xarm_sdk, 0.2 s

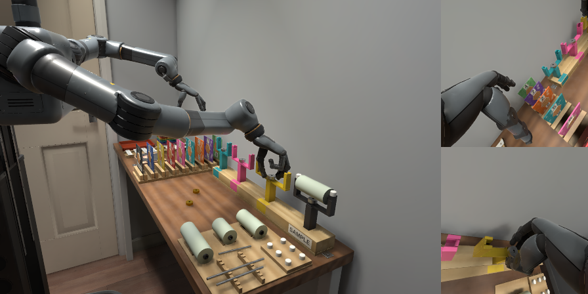R 729 -211 130, -3 -8 -100, 93 -36 0, 27, tips 17 25 123, 25 68 125, 6 68 124, -13 40 66. L 560 290 253, 0 0 -100, -99 12 0, 96, tips 17 13 122, 29 -106 123, 6 -107 125, -18 -107 121. Base. Camera 325 -980 476, 28 92 -29, 96 -28 2
right.set_servo_cartesian([729.5, -210.9, 129.7, 180.0, 4.6, 69.1])
right.set_gripper_position(239)
right.move_thumb(16.6, 24.8, 123.2)
right.move_index(25.5, 68.3, 124.6)
right.move_middle(5.6, 68.5, 124.3)
right.move_ring(-13.1, 40.4, 66.4)
left.set_servo_cartesian([559.7, 290.5, 252.6, -179.9, 0.0, -97.1])
left.set_gripper_position(850)
left.move_thumb(16.9, 12.6, 122.0)
left.move_index(29.1, -106.0, 123.5)
left.move_middle(5.6, -106.9, 124.6)
left.move_ring(-18.0, -107.0, 121.0)
base.move(0.0, 0.0, 0.0)

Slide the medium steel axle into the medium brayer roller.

right.set_servo_cartesian([729.7, -210.9, 133.0, 180.0, 4.6, 69.1])
right.set_gripper_position(357)
right.move_thumb(16.6, 16.8, 123.2)
right.move_index(26.5, 76.9, 124.6)
right.move_middle(5.6, 77.0, 124.3)
right.move_ring(-13.1, 40.4, 66.7)
